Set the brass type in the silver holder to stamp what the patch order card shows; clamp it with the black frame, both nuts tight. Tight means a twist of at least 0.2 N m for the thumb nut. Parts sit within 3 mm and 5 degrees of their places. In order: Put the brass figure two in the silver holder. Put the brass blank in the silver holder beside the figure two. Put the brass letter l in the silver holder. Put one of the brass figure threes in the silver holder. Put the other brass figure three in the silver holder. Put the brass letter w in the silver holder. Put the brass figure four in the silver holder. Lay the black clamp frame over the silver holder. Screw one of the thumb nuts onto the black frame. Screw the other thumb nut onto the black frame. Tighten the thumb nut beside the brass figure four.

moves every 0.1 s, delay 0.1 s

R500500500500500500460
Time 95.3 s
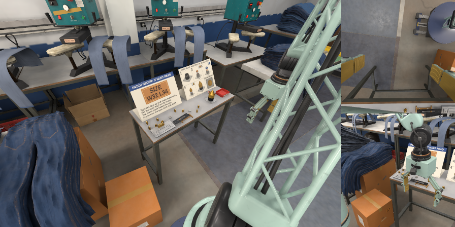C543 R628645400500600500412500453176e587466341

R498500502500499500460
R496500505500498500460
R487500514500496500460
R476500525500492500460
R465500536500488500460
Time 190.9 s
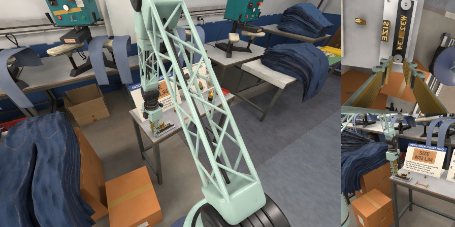C543 R469696417500600501560500420030e484500382

hold
hold
R501500500
hold
hold
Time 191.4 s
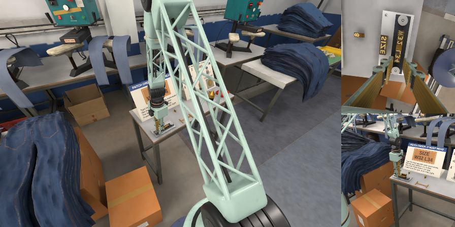C543 R475696420500600500560500420029e489500384

R497500503
R494500505
R481500495
R467500479
R471500476
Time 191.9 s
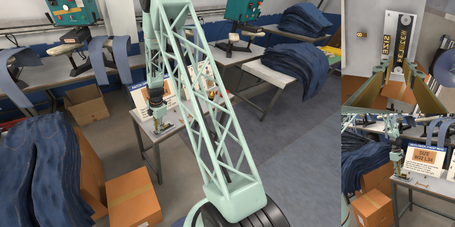C543 R471697420500600499560500420030e487501384

R489500485
R516500505
R533500521
R529500524
R510500514
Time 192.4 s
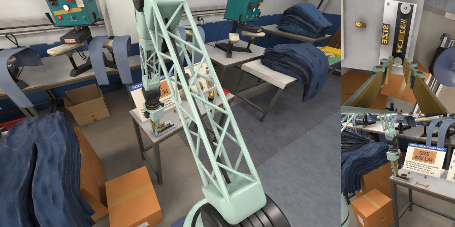C543 R473696420500600500560500420030e488501384

R483500495
R466500479
R475500483501495499500
R496500497501489500500
R510500507500478501500
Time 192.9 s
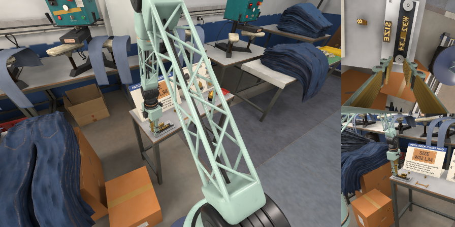C543 R466696416501600500564499423030e482500381

R509500506500467501500
R504500503499464501487
R502500501500477500500
R501500501500492500500
R500500500
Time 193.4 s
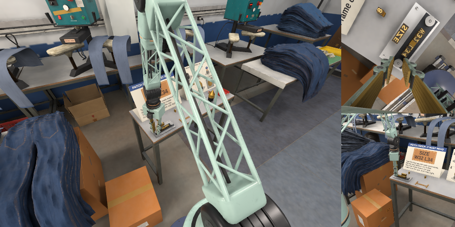C543 R469696418500600500591500458025e484500382

hold
hold
R500500500500514500500
R500500500500529500500
R500500500500537500500
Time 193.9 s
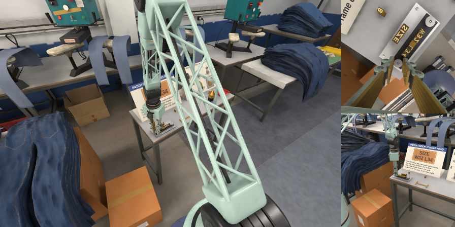C543 R469696418500600500585500447024e485500382

R500500500500540500500
R500500500500541500500
R500500500500539500500
R500500501500533500500
R500500501500526500500
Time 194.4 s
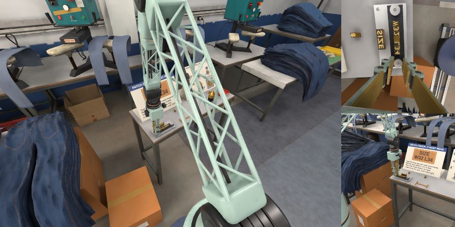C543 R469696418500600500532500405025e485500382

R500500501500515500500
R499500501500506500500
hold
hold
R500500500500500500500
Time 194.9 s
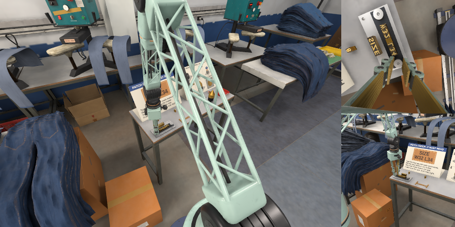C543 R469696418500600500513500401025e485500382

hold
hold
hold
R500500500500500500510
R500500500500500500507
hold
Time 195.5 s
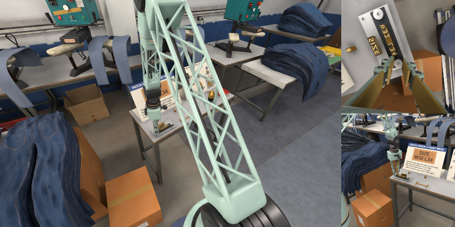C543 R469696418500600500513500401029e485500382

hold
R500500500500500500540
R500495500500500500540
R500487501500500500540
R504472504500500500540
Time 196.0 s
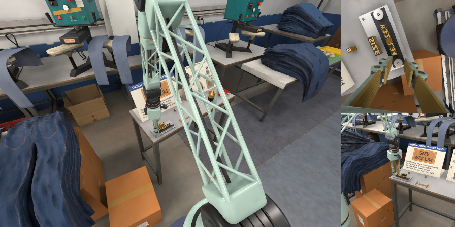C543 R469695418500600500513500401042e485500382

R509458508500500500540
R515449511500500500526
R517448513
R513460510
R506474505
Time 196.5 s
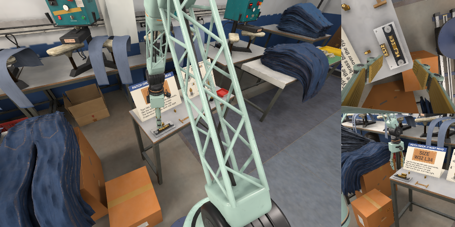C543 R475672423500600501513501401089e494485371

R501489501
hold
hold
R499501500
hold
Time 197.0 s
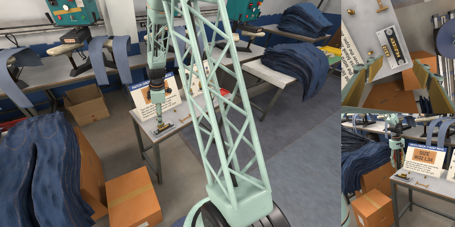C543 R476668423500600500513500401089e497481368

hold
hold
hold
hold
hold
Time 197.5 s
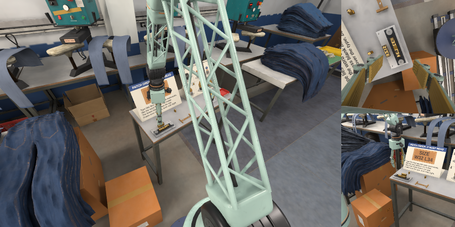C543 R476668423500600500513500401089e497481368

hold
hold
hold
hold
hold
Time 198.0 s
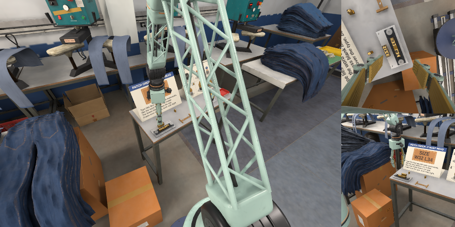C543 R476668423500600500513500401089e497481368

done
